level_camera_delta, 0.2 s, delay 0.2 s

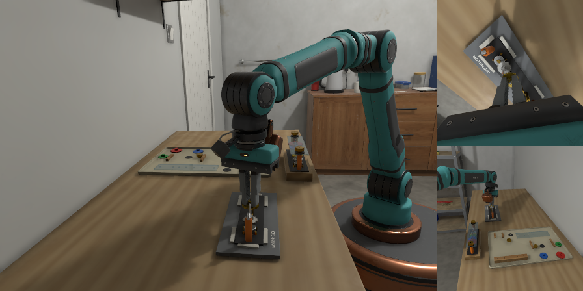R 55 291 591, 0 100 0, -85 0 53, 10. Camera 1160, -1 27 96, 100 5 0

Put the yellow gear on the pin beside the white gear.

R501512500500500500490
